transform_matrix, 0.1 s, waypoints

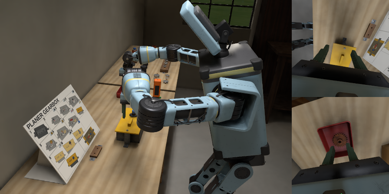R 602 -455 80, 1 0 -100, -100 1 -1, 36. L 441 147 188, 1 0 -100, 100 -1 1, 70. Base. Camera 231 1200 815, 13 -89 -44, -99 -16 4
right matrix: -0.007 -1.000 0.011 0.602 -1.000 0.007 -0.002 -0.455 0.002 -0.011 -1.000 0.080; gripper: 0.036
left matrix: 0.009 1.000 0.008 0.441 1.000 -0.009 0.001 0.147 0.001 0.008 -1.000 0.188; gripper: 0.070
base: 0.000 0.000 0.000

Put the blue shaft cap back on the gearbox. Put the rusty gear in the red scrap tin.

right matrix: 0.000 -1.000 0.003 0.567 -1.000 0.000 0.004 -0.443 -0.004 -0.003 -1.000 0.118; gripper: 0.070
left matrix: 0.008 1.000 0.008 0.441 1.000 -0.008 0.000 0.146 0.000 0.008 -1.000 0.188
